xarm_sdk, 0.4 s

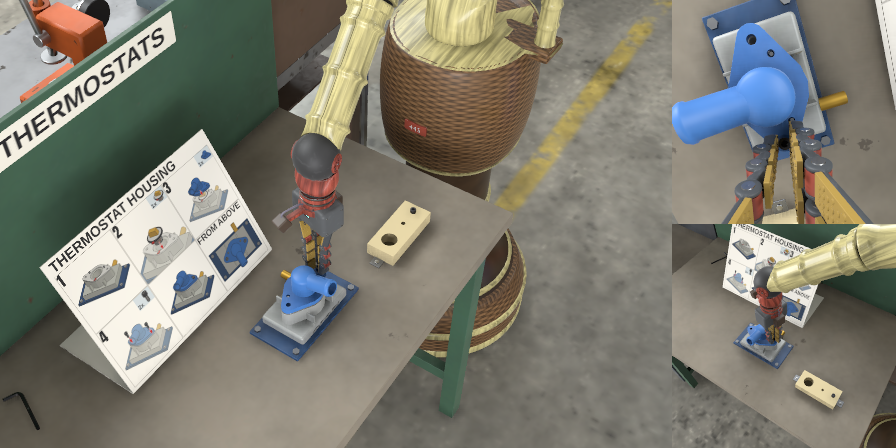R 735 114 102, 0 0 -100, -24 -97 0, 10. Camera 1596 789 1405, -54 -40 -74, -59 81 -1
arm.set_servo_cartesian([734.7, 113.7, 101.7, 179.9, -0.3, -13.7])
arm.set_gripper_position(67)

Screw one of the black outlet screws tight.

arm.set_servo_cartesian([735.6, 113.2, 101.5, 180.3, -0.3, -64.7])
arm.set_gripper_position(1)
